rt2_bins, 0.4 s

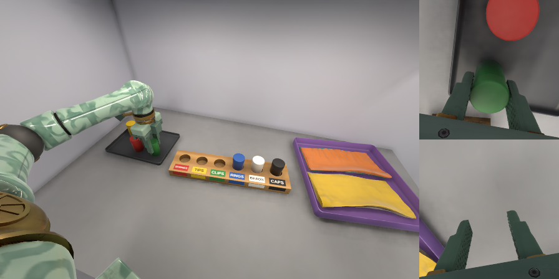R 433 -271 908, 1 -1 -100, -99 -14 -1, 45. L 462 467 847, 0 -1 -100, 97 24 0, 38. Base. Head 32 41. Camera 177 44 1288, 64 39 -66, 52 -85 0

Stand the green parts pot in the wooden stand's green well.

0 128 128 128 128 128 128 152 128 128 138 128 128 128 173 128 128 128 128 128
